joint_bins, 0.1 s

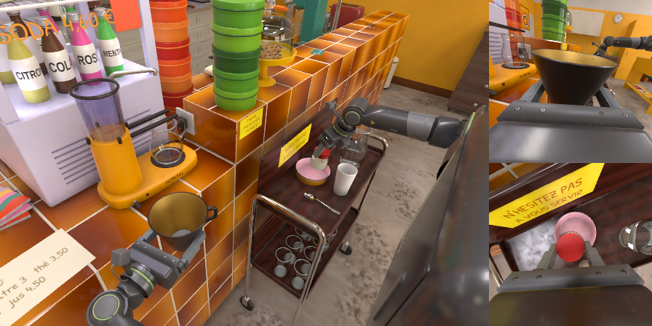R joints -7 64 95 -125 65 24, 439 -578 882, 36 -11 -93, -32 -95 -1, 53. L joints 16 -1 79 91 -75 98, 529 -2 942, 18 -98 4, -98 -17 6, 93. Torso joints 759. Camera 181 255 1472, 45 -64 -62, -79 -61 4

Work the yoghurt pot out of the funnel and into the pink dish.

129 127 127 128 129 126 101 128 128 128 128 128 128 195 128
